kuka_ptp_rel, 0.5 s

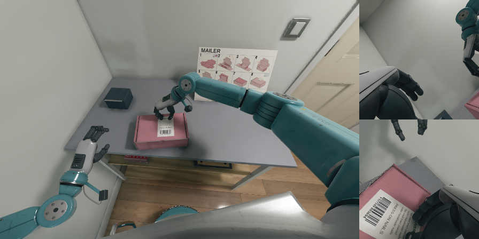R joints 70 22 -75 75 83 -55 -30, 537 -25 96, 1 1 -100, 28 96 1, 23, tips 15 28 124, 21 66 125, 4 65 125. L joints 29 68 -79 130 109 59 -63, 427 207 156, 80 -21 -56, -54 15 -83, 50, tips 15 -14 124, 21 -79 125, 4 -80 125. Torso joints 330. Base. Camera 135 -15 579, 61 -12 -78, -19 -98 0

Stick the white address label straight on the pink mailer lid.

R: PTP_REL {A1 -0.97, A2 -0.75, A3 -0.02, A4 -1.75, A5 0.11, A6 0.62, A7 -1.46}
R: GRIP(23.2)
L: PTP_REL {A1 0.09, A2 -0.03, A3 0.05, A4 -0.12, A5 0.13, A6 -0.13, A7 0.05}
